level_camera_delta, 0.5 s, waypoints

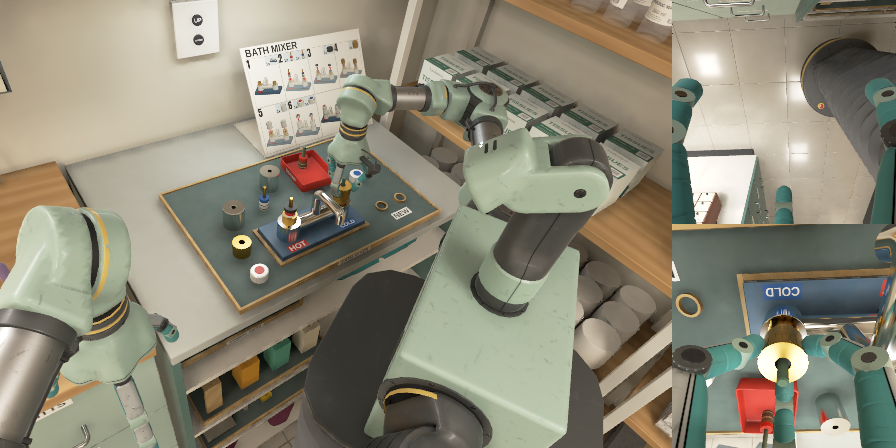R 115 695 847, 1 100 0, -100 1 -10, 37, tips 0 -28 146, 23 13 146, -23 13 146. L -175 547 251, 0 100 0, 42 0 91, 142, tips 0 82 147, 71 -41 147, -71 -41 147. Base. Camera 818, 10 69 71, 99 -14 0

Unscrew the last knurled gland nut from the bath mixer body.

R500500500500483501482t500537476i458476463m541476465 L500500500 B500500500
